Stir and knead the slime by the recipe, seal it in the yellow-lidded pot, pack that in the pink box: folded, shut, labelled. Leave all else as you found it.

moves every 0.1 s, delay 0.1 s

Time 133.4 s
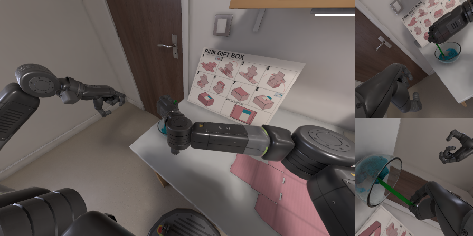C547 R487585347539529588408500540000t514540623i522551625m507550625r490543556l478542551e566566278 L429581337505600507438509422022t516479607i516427608m506456574r490460566l478461559e366566260 E524538

R487500490
R490499487
R493499485
R497499483
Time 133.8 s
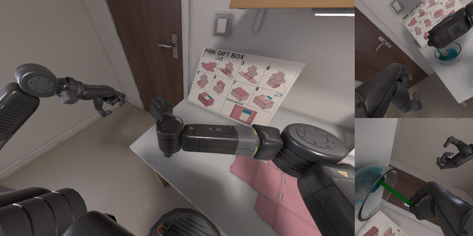C547 R482584343538529588408500540000t514540623i522551625m507550625r490543556l478542551e563567279 L429581337505600507438509422022t516479607i516427608m506456574r490460566l478461559e366566260 E524538

R502499482
R507499483
R510499485
R514499488
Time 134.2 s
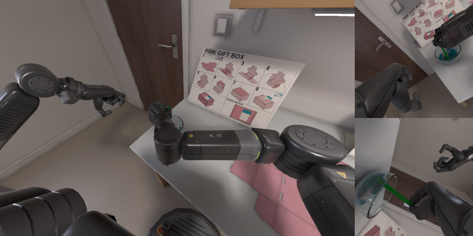C547 R483584336538529588408500540000t514540623i522551625m507550625r490543556l478542551e565568278 L429581337505600507438509422022t516479607i516427608m506456574r490460566l478461559e366566261 E524538

R516499491
R518499495e515496496
R518499499
R517499504
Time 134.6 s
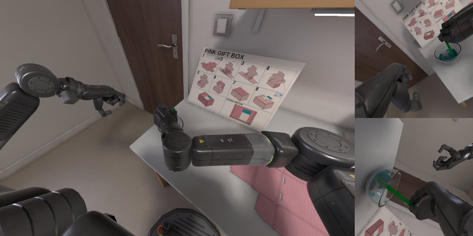C547 R489585333538529588408500540000t514540623i522551625m507550625r490543556l478542551e572567276 L429581337505600507438509422022t516479607i516427608m506456574r490460566l478461559e366566261 E524538

R515500508
R511499511
R508499514
R503499515
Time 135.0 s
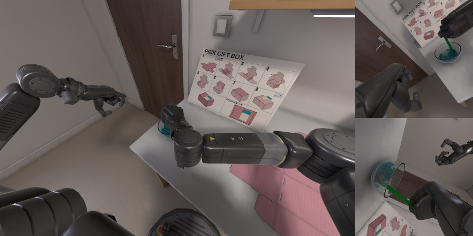C547 R494585337538529588408500540000t514540623i522551625m507550625r490543556l478542551e576567275 L429581337505600507438509422022t516479607i516427608m506456574r490460566l478461559e366566261 E524538

R499499515
R495499515
R491499514
R487498510
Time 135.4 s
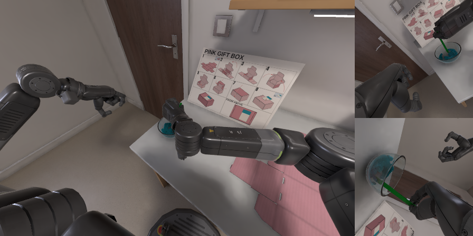C547 R493585344539529588408500540000t514540623i522551625m507550625r490543556l478542551e573567276 L429581337505600507438509422022t516479607i516427608m506456574r490460566l478461559e366566261 E524538

R485498507
R484499503e483497506
R484499499
R485498494
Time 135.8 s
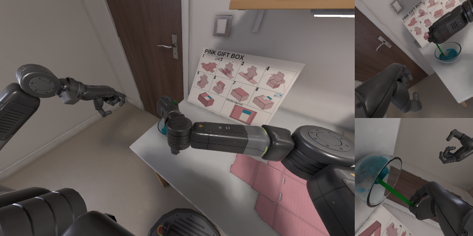C547 R487585347538529588408500540000t514540623i522551625m507550625r490543556l478542551e566566278 L429581337505600507438509422022t516479607i516427608m506456574r490460566l478461559e366566260 E524538

R487498491
R492499493
hold
hold
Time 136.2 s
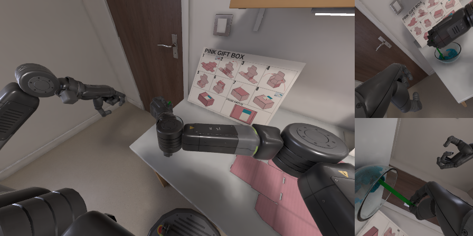C547 R482584344538529588408500540000t514540623i522551625m507550625r490543556l478542551e563566279 L429581336505600507438509422022t516479607i516427608m506456574r490460566l478461559e366566261 E524538

hold
R498499493
R496499486
R497499482
R502499482
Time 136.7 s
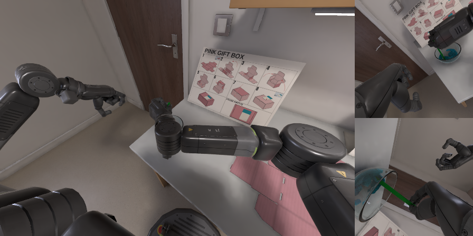C547 R481584341538529588408500540000t514540623i522551625m507550625r490543556l478542551e563567279 L429581336505600507438509422022t516479607i516427608m506456574r490460566l478461559e366566260 E524538

R507499483
R510499485
R514499488
R516499491
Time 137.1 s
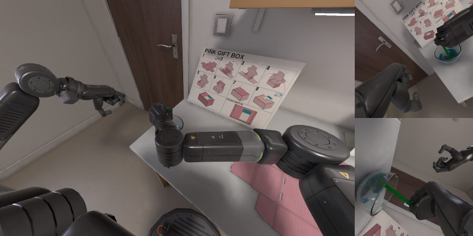C547 R484584335538529588408500540000t514540623i522551625m507550625r490543556l478542551e567568278 L429581336505600507438509422022t516479607i516427608m506456574r490460566l478461559e366566261 E524538

R518499495e515496496
R518499499
R516499504
R515500508
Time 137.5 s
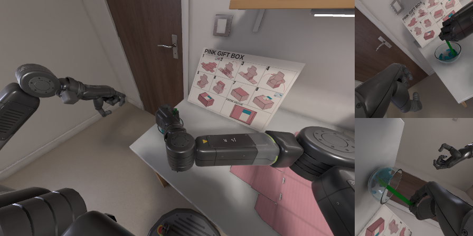C547 R490585333538529588408500540000t514540623i522551625m507550625r490543556l478542551e572567276 L429581337505600507438509422022t516479607i516427608m506456574r490460566l478461559e366566261 E524538

R511499511
R508499514
R503499515
R500499516
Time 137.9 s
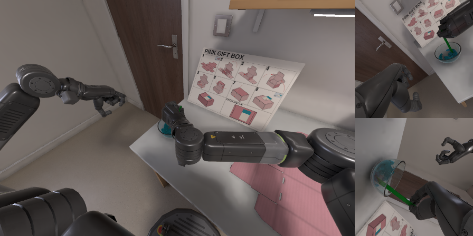C547 R495585338538529588408500540000t514540623i522551625m507550625r490543556l478542551e576567275 L429581337505600507438509422022t516479607i516427608m506456574r490460566l478461559e366566261 E524538

R495499515
R491499513
R487498510
R485498507
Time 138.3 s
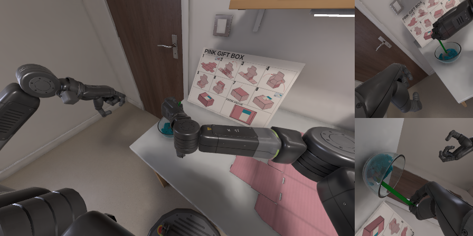C547 R492585345538529588408500540000t514540623i522551625m507550625r490543556l478542551e571567277 L429581337505600507438509422022t516479607i516427608m506456574r490460566l478461559e366566260 E524538

R484499503e483497505
R484499499
R485498494
R487499490
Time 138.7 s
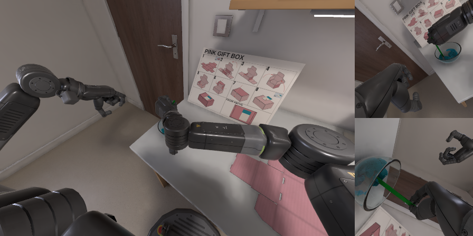C547 R485585346538529588408500540000t514540623i522551625m507550625r490543556l478542551e565566278 L429581337505600507438509422022t516479607i516427608m506456574r490460566l478461559e366566261 E524538

R490499487
R493499485
R497499483
R502499482
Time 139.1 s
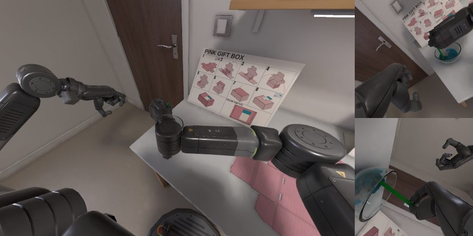C547 R482585342538529588408500540000t514540623i522551625m507550625r490543556l478542551e563567279 L429581337505600507438509422022t516479607i516427608m506456574r490460566l478461559e366566261 E524538

R507499483
R510499484
R514499488
R516499491e514497498
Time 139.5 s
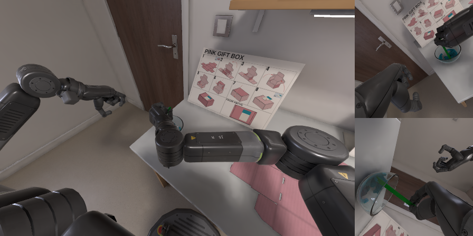C547 R484585335538529588408500540000t514540623i522551625m507550625r490543556l478542551e567568278 L429581337505600507438509422022t516479607i516427608m506456574r490460566l478461559e366566261 E524538

R518499495
R518499499
R517499504
R515499508
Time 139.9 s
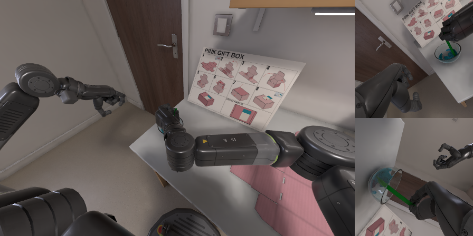C547 R491584333538529588408500540000t514540623i522551625m507550625r490543556l478542551e574567276 L429580336505600507438509422022t516479607i516427608m506456574r490460566l478461559e366566260 E524538

R511499511
R508499514
R503499515
R499499516
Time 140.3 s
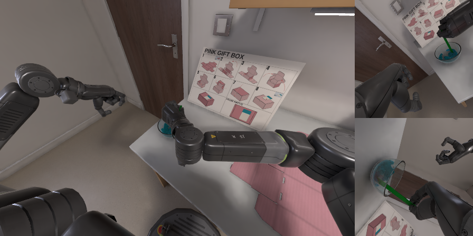C547 R495584339538529588408500540000t514540623i522551625m507550625r490543556l478542551e576567275 L429580337505600507438509422022t516479607i516427608m506456574r490460566l478461559e366566260 E524538

R495499515
R491499513e487496504
R487499510
R485498507
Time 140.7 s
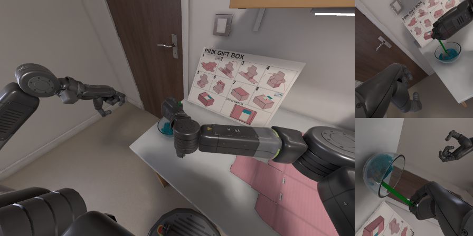C547 R492585345539529588408500540000t514540623i522551625m507550625r490543556l478542551e571566277 L429581337505600507438509422022t516479607i516427608m506456574r490460566l478461559e366566260 E524538

R484499503
R484499499
R485499494
R488498491
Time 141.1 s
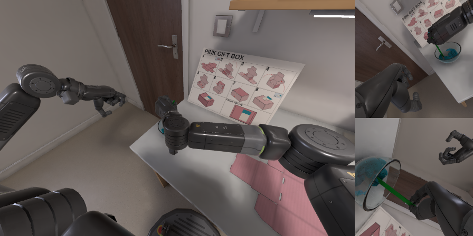C547 R486585347538529588408500540000t514540623i522551625m507550625r490543556l478542551e566567278 L429581337505600507438509422022t516479607i516427608m506456574r490460566l478461559e366566260 E524538

R494494491
R502490493
R507487495
R507487495
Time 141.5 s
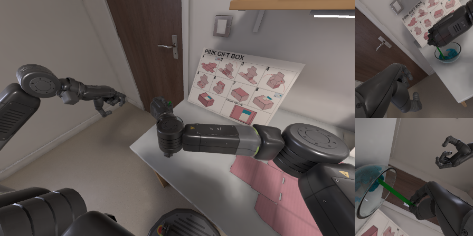C547 R483582343538529588408500540000t514540623i522551625m507550625r490543556l478542551e565566279 L429581337505600507438509422022t516479607i516427608m506456574r490460566l478461559e366566261 E524538

R507487495
R506486494e504489501
R506481495
R506476495
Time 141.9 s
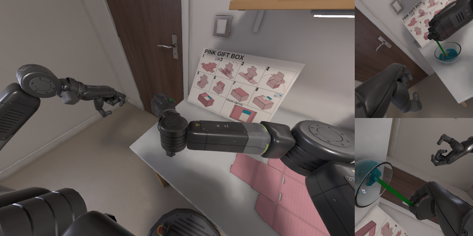C547 R486577341538529588408500540000t514540623i522551625m507550625r490543556l478542551e568561278 L429581337505600507438509422022t516479607i516427608m506456574r490460566l478461559e366566261 E524538

R506472495e504475500
R505473495e502468500
R503483496e502477499
R502494498
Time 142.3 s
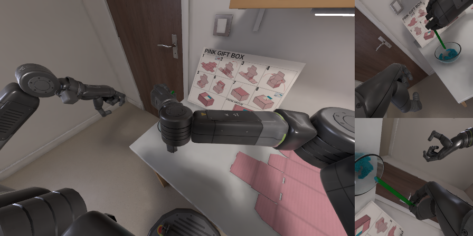C547 R488567340538529588408500540000t514540623i522551625m507550625r490543556l478542551e569553278 L429581337505600507438509422022t516479607i516427608m506456574r490460566l478461559e366566260 E524538

hold
hold
hold
hold
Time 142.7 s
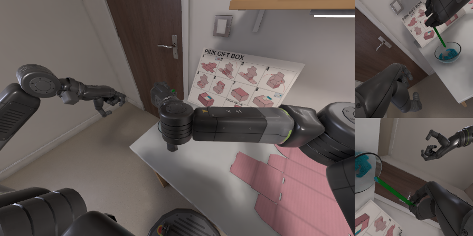C547 R488566340538529588408500540000t514540623i522551625m507550625r490543556l478542551e570551278 L429581337505600507438509422022t516479607i516427608m506456574r490460566l478461559e366566261 E524538

R524491494496507509500e514489495
R546485489491514517500e529487490
R557486484489517521500e536496486
R556495481489518521500e536507485
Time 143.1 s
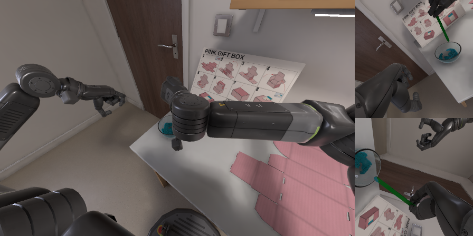C547 R503563336544545578417488554000t514540623i522551625m507550625r490543556l478542551e580548274 L429581337505600507438509422022t516479607i516427608m506456574r490460566l478461559e366566260 E524538

R556504479489518521500
R555511477489517520500
R554515475489517520500
R555515474489517520500
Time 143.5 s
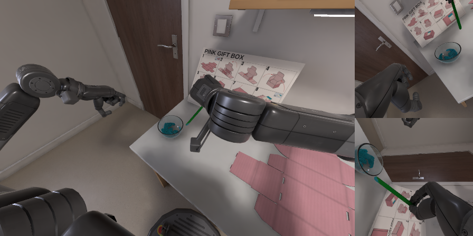C547 R525567326543569558438476575000t514540623i522551625m507550625r490543556l478542551e596556266 L429581337505600507438509422022t516479607i516427608m506456574r490460566l478461559e366566260 E524538

R555516475489517520500e536519468
R556516475489517519500e536517463
R555516475489517519500e535517459
R555516475489517520500e533516454
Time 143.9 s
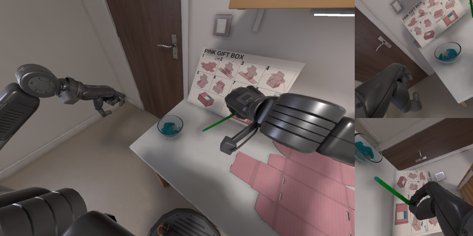C547 R547575315532587537465475590000t514540623i522551625m507550625r490543556l478542551e611564250 L429581337505600507438509422022t516479607i516427608m506456574r490460566l478461559e365566260 E524538

R556516475489517520500e531516449
R556516476489516519500e525517447
R556516477489516519500
R556516480489516519500
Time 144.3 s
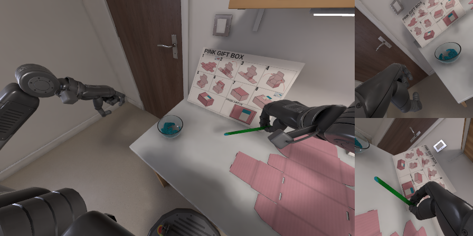C547 R567582306515597519490482598000t514540623i522551625m507550625r490543556l478542551e620570233 L428581337506600507438509422022t516479607i516427608m506456574r490460566l478461559e365566261 E524538

R557515489490517514500
R558514498491517508500
R559514507491516504500
R560513512492516503500
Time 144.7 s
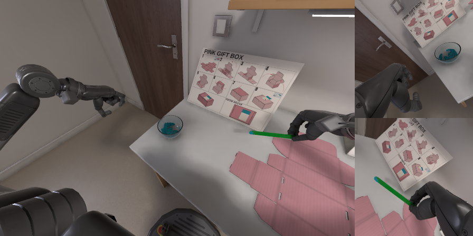C547 R593589303499600502519498598000t514540623i522551625m507550625r490543556l478542551e626571215 L428581337505600507438509422022t516479607i516427608m506456574r490460566l478461559e365566261 E524538

R560513514492516502500
R559513514492516502500
R559513514491516502500
R557513515492514502500
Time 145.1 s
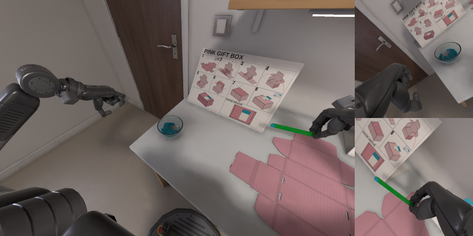C547 R618595308493599490541512591000t514540623i522551625m507550625r490543556l478542551e625571218 L428581337505600507438509422022t516479607i516427608m506456574r490460566l478461559e365566261 E524538

R550514518493510503500
R543515520493505504500
R535517522494501504500
R530517524495499505500
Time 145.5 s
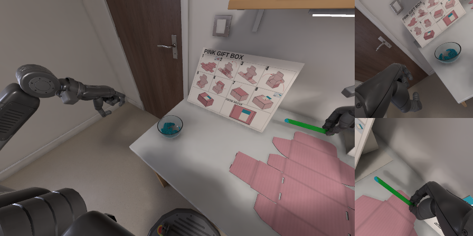C547 R636601316485597481548524585000t514540623i522551625m507550625r490543556l478542551e621570230 L428581337505600507438509422022t516479607i516427608m506456574r490460566l478461559e365566261 E524538

R525515523495498505500
R521513520496498504500
R517510516497498503500
R510505509
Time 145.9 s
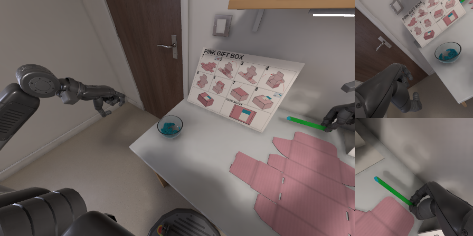C547 R645608324478594474543534584000t514540623i522551625m507550625r490543556l478542551e613565246 L428581337505600507438509422022t516479607i516427608m506456574r490460566l478461559e365566260 E524538

R503500503
hold
hold
hold
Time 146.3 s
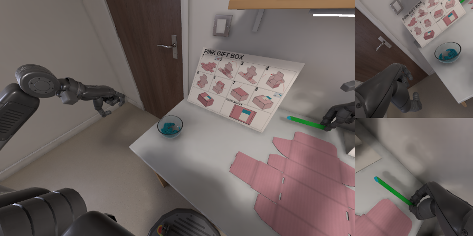C547 R646608325479594474543533584000t514540623i522551625m507550625r490543556l478542551e612564248 L428581337505600507438509422022t516479607i516427608m506456574r490460566l478461559e365566260 E524538

hold
R499499500
R498499500
R499499500
hold
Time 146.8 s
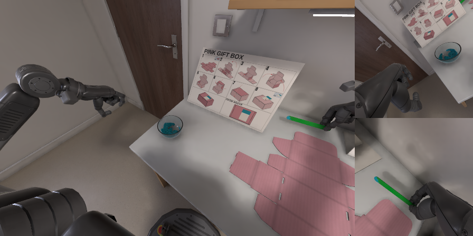C547 R646608325479594474543533584000t514540623i522551625m507550625r490543556l478542551e612564248 L428581337505600507438509422022t516479607i516427608m506456574r490460566l478461559e365566260 E524538

hold
hold
E489498
E465494
E431489
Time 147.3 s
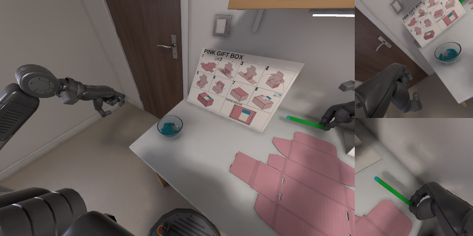C547 R644608328479594473541533585000t514540623i522551625m507550625r490543556l478542551e611564250 L426581335505600507439509421022t516479607i516427608m506456574r490460566l478461559e364566258 E523538

E398484
E372480
E359477
E360477
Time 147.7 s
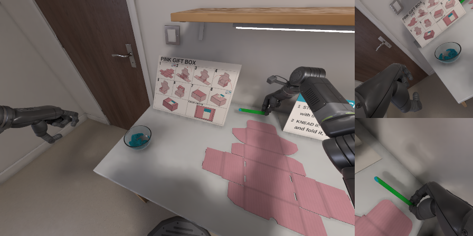C544 R590610378492594467504533594000t514540623i522551625m507550625r490543556l478542551e592566294 L388582297502600508476509403022t516479607i516427608m506456574r490460566l478461559e363568201 E499534

E376480
E404485
Rt501524489m498485491 E441491
hold
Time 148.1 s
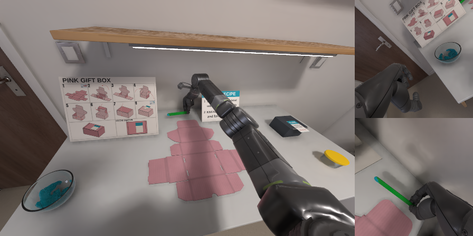C538 R505612403509594467458533584000t514540623i522551625m507550625r490543556l478542551e547569330 L367585235498600508526509404022t516479607i516427608m506456574r490460566l478461559e391571139 E470530

hold
Rm499487492
hold
hold
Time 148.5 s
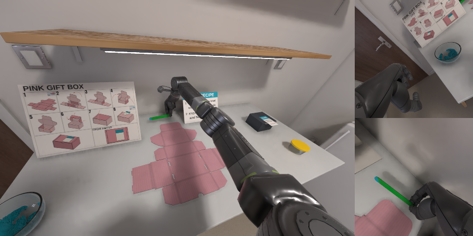C537 R494613403511594468453533582000t514540623i522551625m506550625r490543556l478542551e540569333 L366585226497600508532509406022t516479607i516427608m506456574r490460566l478461559e396571132 E466529

hold
R502508500
R502517501
R502516501
R501508501
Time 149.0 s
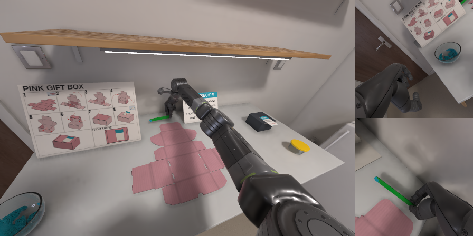C537 R494617403511594468453533582000t514540623i522551625m506550625r490543556l478542551e540571333 L366585226497600508532509406022t516479607i516427608m506456574r490460566l478461559e396571132 E466529

R501504500
R501504499
hold
hold
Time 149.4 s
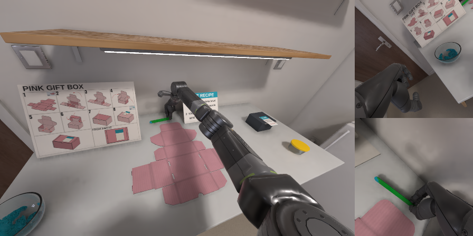C537 R494619403511594468453533582000t514540623i522551625m506550625r490543556l478542551e540572332 L366585226497600508532509406022t516479607i516427608m506456574r490460566l478461559e397571132 E466529

R501499500
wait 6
R501498499500500499500t500513495i499493497m500493496
Rt501500500i500499500m500499500
Rt500499500i500501500m500501500
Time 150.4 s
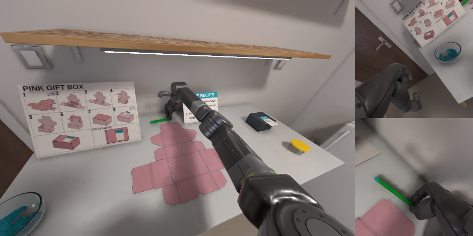C537 R494620403512594468453534582000t514539623i522551625m506550625r490543556l478542551e539572332 L366585226497600508532509406022t516479607i516427608m506456574r490460566l478461559e396571132 E466529

Rt500499500i500502500m500502500
Rt499499499i500502499m500502499
Rt500498500i500503500m500503500
R501498500t500491500i500510500m499511500r500499502l500499503
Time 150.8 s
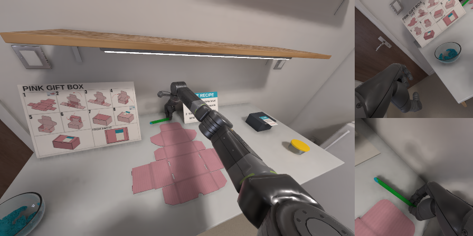C537 R494620403512594468453534582001t514537623i522554625m506552625r490543556l478542551e539572332 L366585226497600508532509406022t516479607i516427608m506456574r490460566l478461559e397571132 E466529

R501496500t500486501i501515501m500516501r500498506
R501495499t500489500i501513500r500499505l501498506
R501496499t500495500r500499503l500499504
R502496500r500500502l500500503
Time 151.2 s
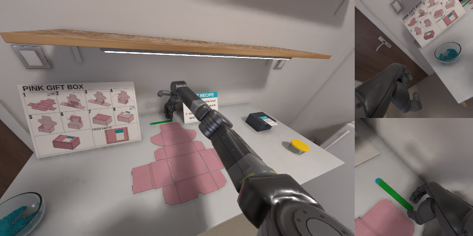C537 R494618403512594468453534582028t514525624i523568625m506568625r490541561l478540555e540571332 L366585226497600508532509406022t516479607i516427608m506456574r490460566l478461559e397571132 E466529

R501493500t501500501i501501500r500500502l500500502
R500484498r500500502
R500475495r500500502
R501471491501501501500r500500502l501500501e516492502
